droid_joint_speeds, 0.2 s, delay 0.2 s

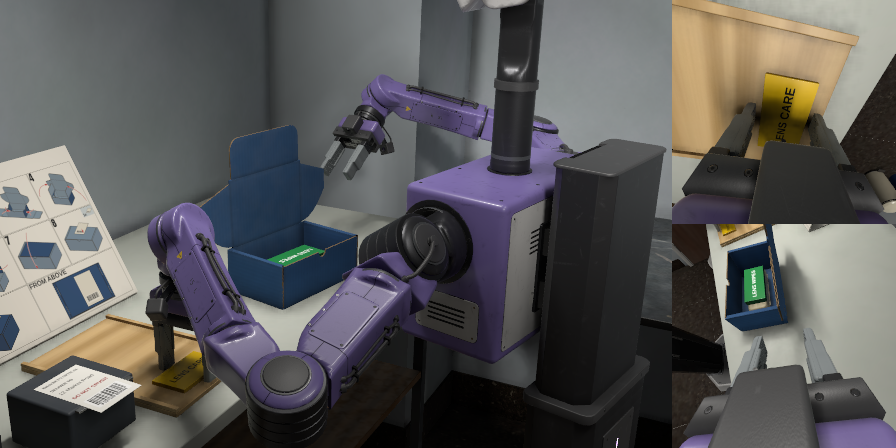R joints 92 56 101 87 -18 -93 -32, 542 -171 1007, -4 76 -64, 100 3 -2, 50. L joints 144 113 47 131 -45 -139 2, 334 419 861, 0 0 -100, -97 -25 0, 71. Torso joints 640. Base. Camera -559 1136 1475, 61 -72 -33, -76 -65 1

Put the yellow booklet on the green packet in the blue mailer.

[0.00, 0.00, 0.00, 0.00, 0.00, 0.00, 0.00, 0.47, 0.00, -0.01, -0.01, 0.00, -0.01, 0.01, 0.00, 0.67, 0.000, 0.000, 0.000, 0.00]
